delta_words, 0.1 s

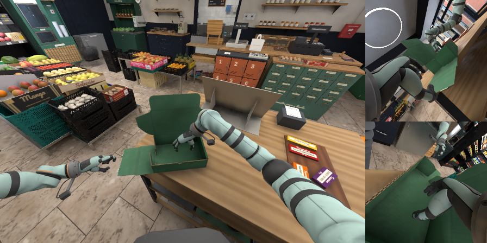R 11 493 345, 0 100 0, -100 0 -6, 55, tips 13 5 105, 18 73 105, 3 73 105. L -306 509 273, 58 74 34, -64 67 -38, 22, tips 14 -15 91, 13 -63 91, 5 -37 62. Base. Camera 1417, 0 67 74, 100 -1 0

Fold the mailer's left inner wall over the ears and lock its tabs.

R down 28 tipaway 0 close 1t500500500i501500500m500500500 L right 5 down 4 near 6 ccw 1 open 1t500500500i500500500m500500500 B500500500
